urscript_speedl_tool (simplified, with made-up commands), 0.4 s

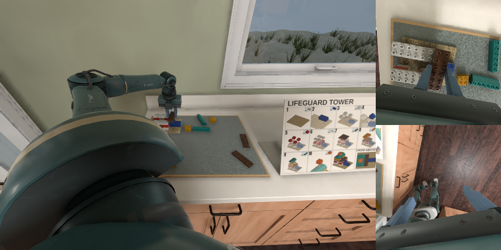R 445 33 -123, 0 100 0, 54 0 -84, 110. L -87 413 639, 1 98 18, 100 0 -7, 31. Base. Head 57 37. Camera 499, 0 60 80, 100 0 0

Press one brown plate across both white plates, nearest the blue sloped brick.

right: speedl(in_tool([0.000, 0.000, 0.000, 0.00, 0.00, 0.00]), a=5)
right: rq_move(0)
left: speedl(in_tool([-0.006, -0.062, -0.002, 0.02, 0.00, -0.07]), a=5)
left: rq_move(255)
set_base([0.000, 0.000, 0.000])
set_head([0.00, 0.00])
